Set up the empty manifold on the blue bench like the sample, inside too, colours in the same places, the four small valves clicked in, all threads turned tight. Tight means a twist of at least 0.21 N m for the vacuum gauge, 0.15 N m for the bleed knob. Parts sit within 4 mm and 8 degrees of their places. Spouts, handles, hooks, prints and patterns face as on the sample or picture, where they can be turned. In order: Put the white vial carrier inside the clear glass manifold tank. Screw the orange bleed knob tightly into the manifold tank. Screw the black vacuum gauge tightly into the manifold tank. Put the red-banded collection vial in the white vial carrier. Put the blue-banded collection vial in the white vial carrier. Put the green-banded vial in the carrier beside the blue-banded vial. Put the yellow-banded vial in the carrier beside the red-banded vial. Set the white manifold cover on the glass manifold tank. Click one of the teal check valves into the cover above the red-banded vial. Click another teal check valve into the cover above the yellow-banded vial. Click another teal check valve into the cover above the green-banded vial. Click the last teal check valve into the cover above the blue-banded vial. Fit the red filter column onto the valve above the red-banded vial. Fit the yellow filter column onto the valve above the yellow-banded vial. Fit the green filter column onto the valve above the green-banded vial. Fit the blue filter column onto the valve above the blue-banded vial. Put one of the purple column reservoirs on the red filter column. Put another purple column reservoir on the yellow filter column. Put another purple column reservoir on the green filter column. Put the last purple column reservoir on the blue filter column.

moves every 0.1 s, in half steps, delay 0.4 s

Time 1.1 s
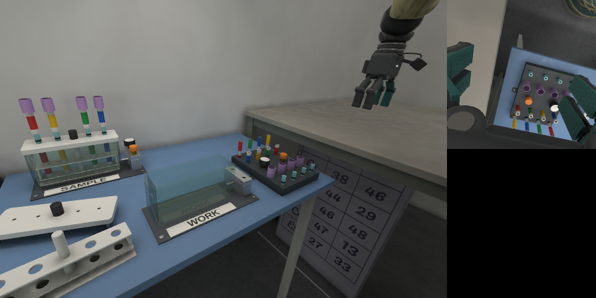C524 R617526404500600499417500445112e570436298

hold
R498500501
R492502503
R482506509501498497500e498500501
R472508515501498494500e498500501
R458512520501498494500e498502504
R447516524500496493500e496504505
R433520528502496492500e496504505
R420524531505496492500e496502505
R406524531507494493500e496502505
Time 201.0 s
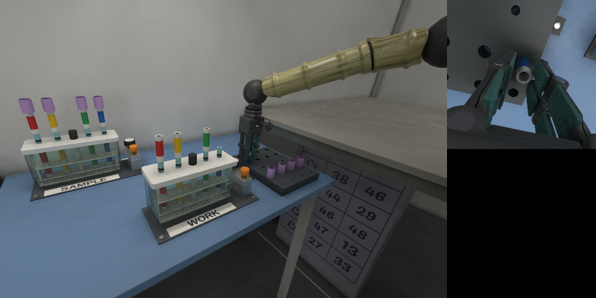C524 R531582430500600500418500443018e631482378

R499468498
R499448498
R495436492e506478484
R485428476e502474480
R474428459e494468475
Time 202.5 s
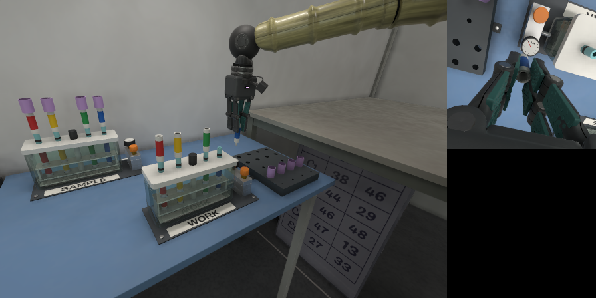C524 R514545403500600500418500443016e625464364

R474490459e480490487
R484500475e487496494
R493510488e493500500
R498514497e498504504
hold
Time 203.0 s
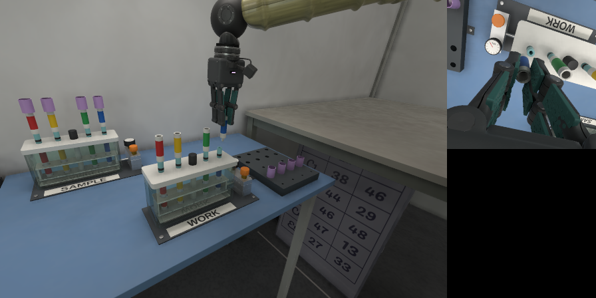C524 R503536386500600500418500443016e617456356

hold
hold
R500500500
hold
hold
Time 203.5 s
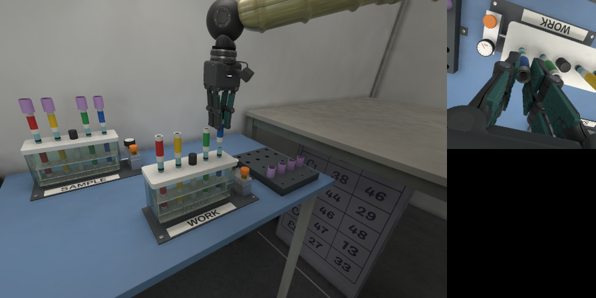C524 R501538383500600500418500443016e615456356

R500500500
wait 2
R500502500
R500506500
R500508500
R500510500
R500510500
R500510500
R500510500
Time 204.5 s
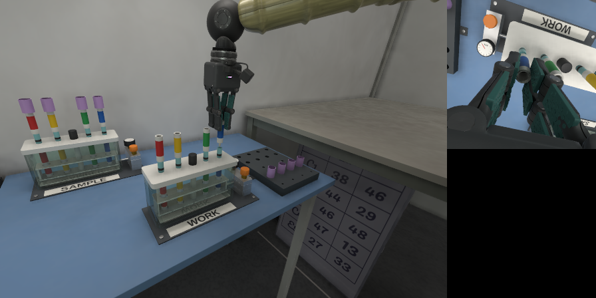C524 R501539384500600500418500443016e616456356

R500510500
R500512500
R500514500
R500512500
hold
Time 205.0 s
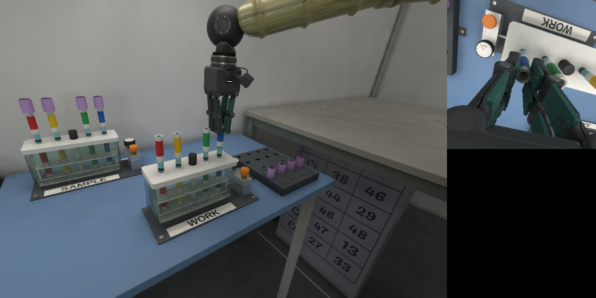C524 R502542384500600500418500443016e615457356

R500506500
hold
hold
R500502500
R500500500
hold
hold
R500500500500500500516
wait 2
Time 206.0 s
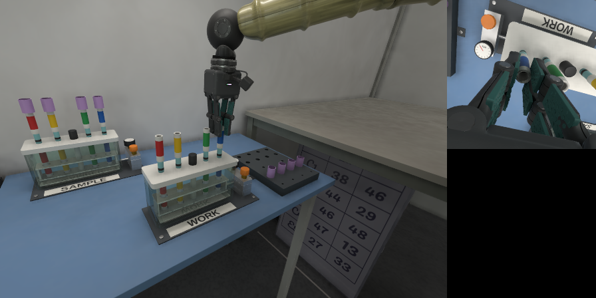C524 R502543384500600500418500443016e615457357

hold
R499488498
R499470498e504494495
R502454499e507492493
R506450501e508490490
